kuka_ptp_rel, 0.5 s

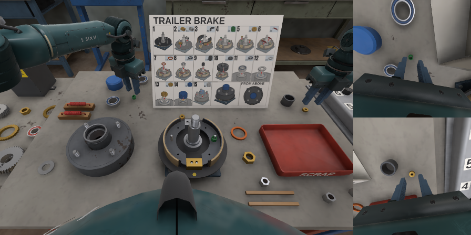R joints 99 52 -117 57 106 -77 2, 545 -468 49, -1 0 -100, 0 -100 0, 33. L joints 93 18 -108 52 -76 78 2, 608 162 48, -1 -1 -100, -50 -87 1, 29. Torso joints 367. Base. Camera 108 0 452, 66 0 -75, 0 -100 0

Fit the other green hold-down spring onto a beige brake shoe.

R: PTP_REL {A1 -0.76, A2 0.00, A3 0.25, A4 -0.62, A5 0.13, A6 0.75, A7 -0.10}
L: PTP_REL {A1 -0.03, A2 -0.10, A3 0.03, A4 -0.25, A5 0.12, A6 0.15, A7 -0.09}
